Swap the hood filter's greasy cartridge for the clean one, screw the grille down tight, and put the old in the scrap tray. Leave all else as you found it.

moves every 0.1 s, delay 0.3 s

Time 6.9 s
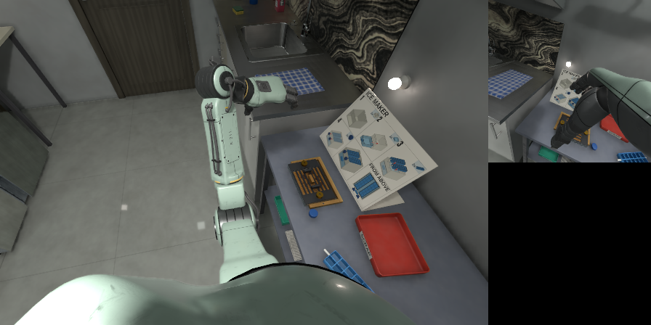C552 R519617399513590541594476524115t519487648i527625649m505626650r484626645e495639308 E534553

hold
hold
hold
E496500
E478498
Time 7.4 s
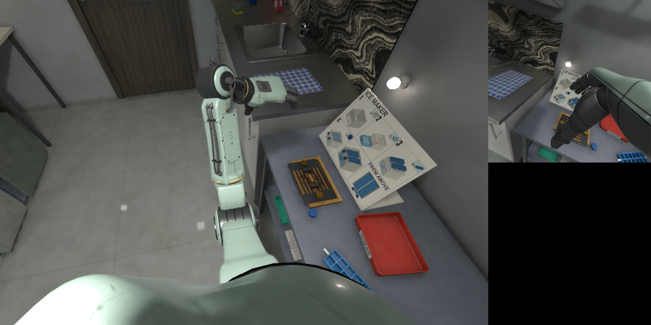C552 R519617399512590541594476524115t519487648i527625649m505626650r484626645e495639308 E534553

E448494
E414491
E387488
E371486
E371486
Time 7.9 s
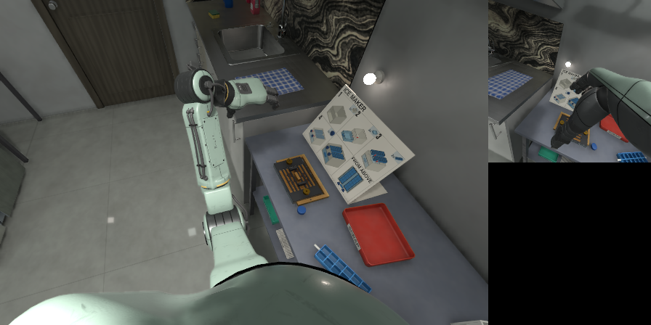C551 R497618400507590542590476536115t519487648i527625649m505626650r484626645e485639307 E527552

E385488
E414491
E449495
hold
hold
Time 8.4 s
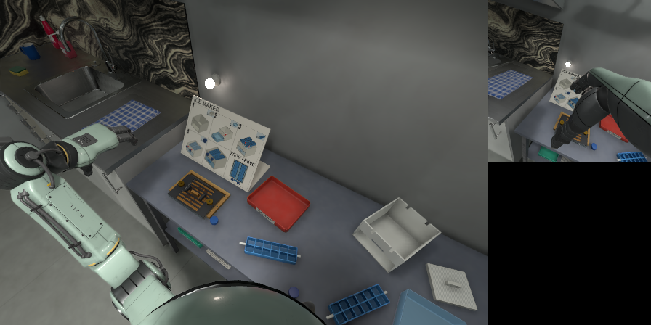C547 R395619361479590538550476584115t519487648i527625649m505626650r484626645e442640280 E489548

hold
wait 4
Ri501500500r500497500
Ri502500500m501500500r500471500
Ri503500500m502500500r501436480
Rm503500500r502431450
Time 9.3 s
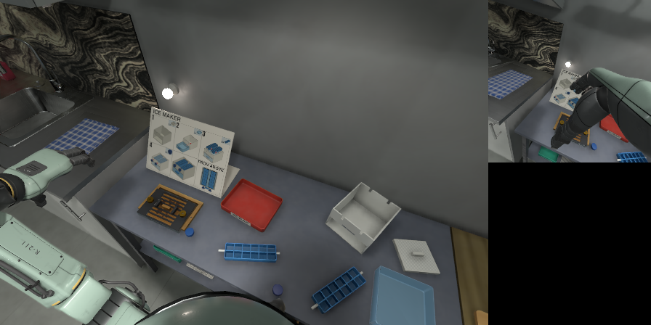C547 R379619347475590535539476589115t519487648i527625649m505626650r484626645e436641272 E482547

Rr503454442
Rr502484458
Rr501497483
Rr500499492
R501501500t500502501i500495501m500498500r500501495
